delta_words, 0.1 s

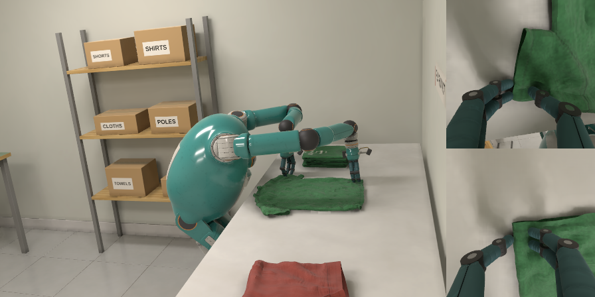R 527 791 2071, 8 99 -10, -30 -7 -95, 23, tips 0 -20 145, 12 20 147, -12 20 147. L 232 791 2236, -5 100 1, -56 -2 -82, 23, tips 0 20 145, 12 -20 147, -12 -19 147. Base. Camera 809, -3 27 96, 99 11 0

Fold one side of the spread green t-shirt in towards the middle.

R down 3 near 1 tipaway 0 open 1t500499500i500500500m500500500 L right 1 down 1 close 1t500500500i500500500m500500500 B500500500
